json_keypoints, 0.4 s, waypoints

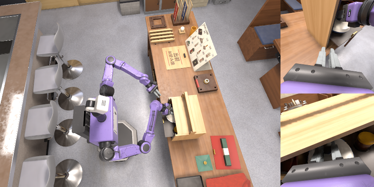R 637 58 186, 87 -22 -45, -25 -97 -1, 26. L 511 240 160, 60 -60 -53, -71 -70 0, 16. Base. Camera 349 -366 1602, 0 41 -91, 100 -8 -4
{"right": {"points": [532.6, 84.4, 239.7, 642.3, 80.6, 185.9, 630.8, 35.9, 185.5]}, "left": {"points": [439.6, 311.9, 223.5, 498.7, 227.3, 159.9, 523.9, 252.3, 159.9]}, "base": [0.0, 0.0, 0.000]}

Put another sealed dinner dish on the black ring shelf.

{"right": {"points": [532.3, 84.5, 231.2, 640.6, 75.0, 177.6, 632.2, 41.8, 177.3]}, "left": {"points": [438.9, 311.7, 223.9, 498.1, 227.0, 160.4, 523.3, 252.1, 160.4]}}
